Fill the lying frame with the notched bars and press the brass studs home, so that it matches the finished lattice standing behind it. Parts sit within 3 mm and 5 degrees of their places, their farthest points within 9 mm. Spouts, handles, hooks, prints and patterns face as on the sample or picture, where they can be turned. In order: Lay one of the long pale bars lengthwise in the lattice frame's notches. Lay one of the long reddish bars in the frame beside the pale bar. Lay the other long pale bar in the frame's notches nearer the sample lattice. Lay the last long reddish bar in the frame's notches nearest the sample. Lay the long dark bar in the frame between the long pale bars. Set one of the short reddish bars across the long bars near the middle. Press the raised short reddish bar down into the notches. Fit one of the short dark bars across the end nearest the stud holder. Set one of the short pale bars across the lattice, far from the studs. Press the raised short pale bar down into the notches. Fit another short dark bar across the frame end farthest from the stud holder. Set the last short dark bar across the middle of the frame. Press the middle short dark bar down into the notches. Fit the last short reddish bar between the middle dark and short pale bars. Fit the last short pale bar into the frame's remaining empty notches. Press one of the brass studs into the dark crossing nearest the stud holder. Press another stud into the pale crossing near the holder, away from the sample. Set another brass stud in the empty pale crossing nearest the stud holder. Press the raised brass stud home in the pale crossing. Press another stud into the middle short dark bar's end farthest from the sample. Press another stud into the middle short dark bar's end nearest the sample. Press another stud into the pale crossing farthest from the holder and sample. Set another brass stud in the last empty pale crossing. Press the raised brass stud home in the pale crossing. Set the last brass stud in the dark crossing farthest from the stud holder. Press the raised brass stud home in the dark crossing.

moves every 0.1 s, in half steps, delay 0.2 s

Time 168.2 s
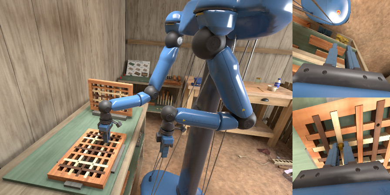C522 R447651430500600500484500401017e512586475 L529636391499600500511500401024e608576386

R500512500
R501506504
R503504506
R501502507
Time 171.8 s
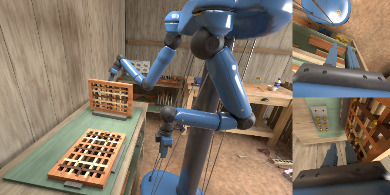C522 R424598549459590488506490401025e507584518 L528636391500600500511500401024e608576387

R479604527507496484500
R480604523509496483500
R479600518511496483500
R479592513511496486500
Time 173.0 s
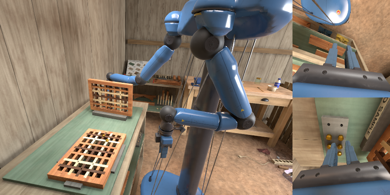C522 R415642561483598498511500401025e494575523 L528636391500600500511500401024e608576386

R500528497
R499528499
R500526500
R501522501
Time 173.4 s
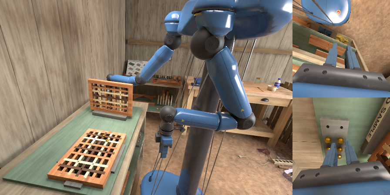C522 R415647561483598498511500401025e494575523 L528636391500600500511500401024e608576386

R500512500
hold
hold
R500500500500500500475
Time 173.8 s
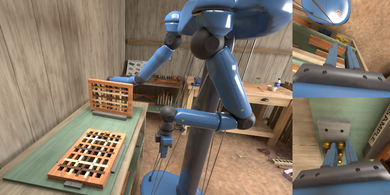C522 R415651561483598498511500401025e493574524 L528636391500600500511500401024e608576386

hold
hold
hold
hold
hold
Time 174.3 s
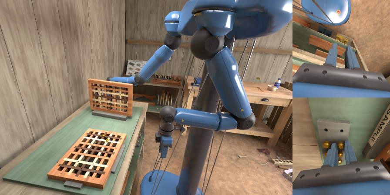C522 R415651561483598498511500401017e493574524 L528636391500600500511500401024e608576386

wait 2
R501482501
R500462500
R497446500500502500500
R489434500499504499500
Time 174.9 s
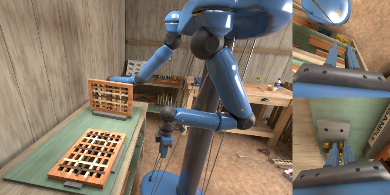C522 R415650561483598498511500401016e493575524 L528636391500600500511500401024e608576386

R467424501497504500500
R443420506496506501500
R429422503496506499500
R424424500496506499500
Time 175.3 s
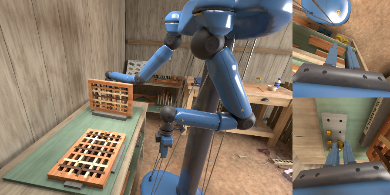C522 R412636561482598498509499400016e492573524 L528636391500600500511500401024e608576386

R421428491497504500500
R422428482499504501500
R426430466
R434434450500502500500
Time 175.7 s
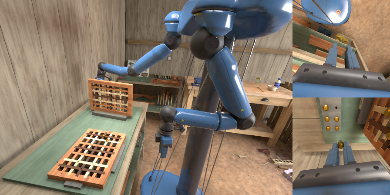C522 R395620561483598495504496400016e477558528 L528636391500600500511500401024e608576386

R444444432
R452454418500500497500
R466466407500498497500
R482476400501496499500
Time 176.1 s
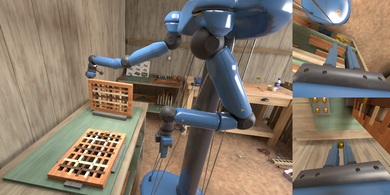C522 R381605550483598496503496400016e465543525 L528636391500600500511500401024e608576386

R499492397501494499500
R509502395503494497500
R521512397503492497500
R530520400501492499500
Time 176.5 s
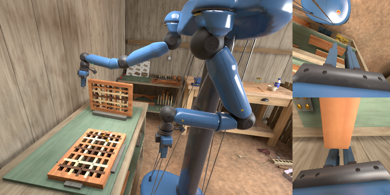C522 R376600529485599496505497400016e463545514 L528636391500600500511500401024e608576386

R535526402501492499500
R538530405503490497500
R544534408501490499500
R547534411500492500500
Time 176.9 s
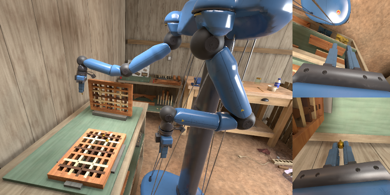C522 R382604506486599498511499401016e469557502 L528636391500600500511500401024e608576386

R548536412500492500500
R550536414500492500500
R552538414500492500500
R552540414500492500500
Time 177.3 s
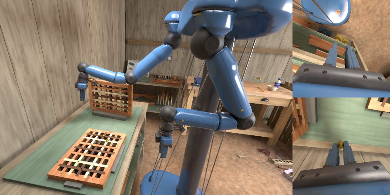C522 R392612486487599498518500402016e478568492 L528636391500600500511500401024e608576386

R554540415499490501500
R554540418499492501500
R554542418499492501500
R554544418499492501500
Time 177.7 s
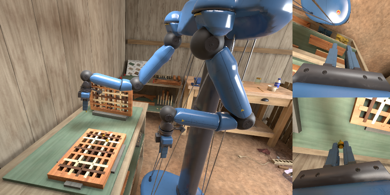C522 R403621467486599497524501403016e489576485 L528636391500600500511500401024e608576386

R554546421497492503500
R552546422497492503500
R552546425499492501500
R548544432499492501500
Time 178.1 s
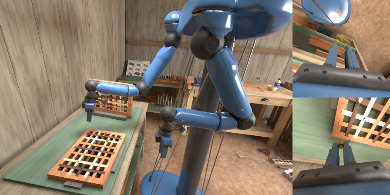C522 R415631449485599496530500405016e499581480 L528636391500600500511500401024e608576386

R535534448499494501500
R524524465499496501500
R511512483
hold
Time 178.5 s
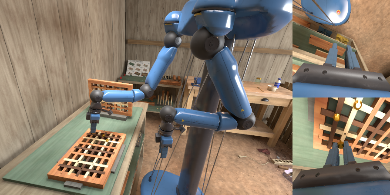C522 R425640435484599494535500406016e505583477 L528636391500600500511500401024e608576386

hold
hold
R500498500
hold
R501498499
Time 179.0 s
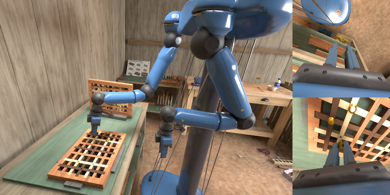C522 R427641433484598493536500407016e506584476 L528636391500600500511500401024e608576386

hold
R500498500
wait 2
R500510500
R501522499
R501524499
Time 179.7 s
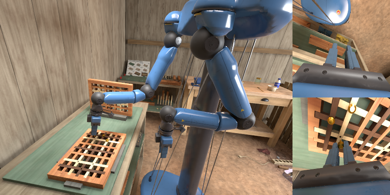C522 R427641433484598493536500407016e506584476 L528636391500600500511500401024e608576386

R500522500
R500522500
R501524501
R500526500
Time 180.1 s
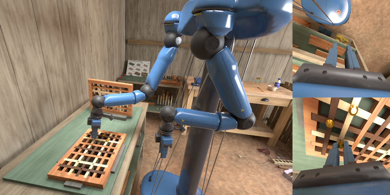C522 R427647433484598494536500407016e506584476 L528636391500600500511500401024e608576386

R500526500
R501526499
R501534499
R503534500
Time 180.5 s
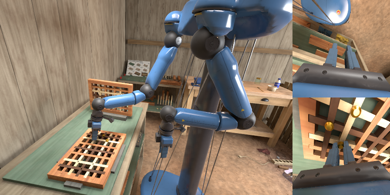C522 R427650433483598493536500407016e505583476 L528636391500600500511500401024e608576386

hold
R503532500
hold
R503532500500500497510
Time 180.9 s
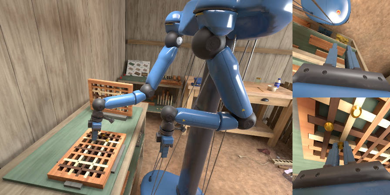C522 R427651433482598493536500407016e505583475 L529636391499600500511500401024e608576386

R503526500500500497509
R503518500
R501510499
R503504497
hold
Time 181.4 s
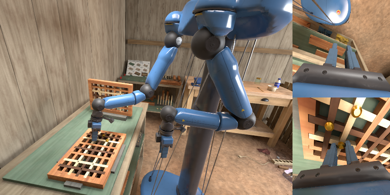C522 R427651433483598494536500407026e505583475 L528636391500600500511500401024e608576386

R501500499
R501484501
R497470506
R487478513
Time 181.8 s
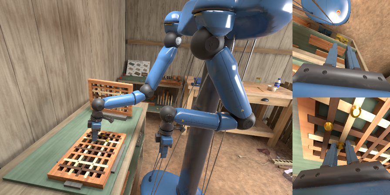C522 R427651432484598494536500407025e505583475 L528636391500600500511500401024e608576386

R479496521
R486510517
R496518507
R501526501
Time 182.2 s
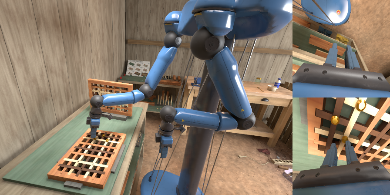C522 R424647436484598494536500407025e504583476 L528636391500600500511500401024e608576386

R501534501
R500536503
hold
hold
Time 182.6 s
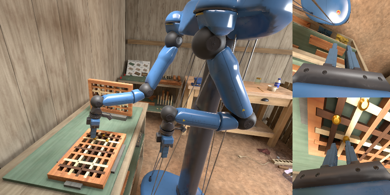C522 R424648436483598492536499407025e503582477 L529636391499600500511500401024e608576386

R500518503
R499496504
R493468513504500499500
R483440523
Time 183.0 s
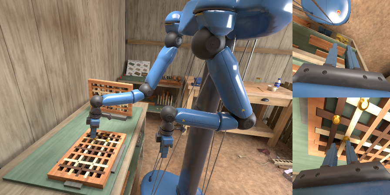C522 R424648436484598492536498407025e503583477 L528636391500600500511500401024e608576386

R469430545501502499500
R457434565
R450440578501502496500
R446448582
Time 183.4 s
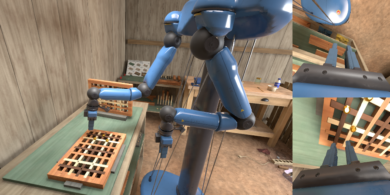C522 R418636443486599494535499406025e501582478 L528636391500600500511500401024e608576386

R445452583
R448456586500502497500
R450456589501502496500
R455458590
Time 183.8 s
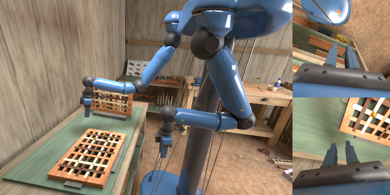C522 R407624461488599494534499406025e492578483 L528636391500600500511500401024e608576387

R455458590
R455460593
R455462593501502499500
R455462593500502497500
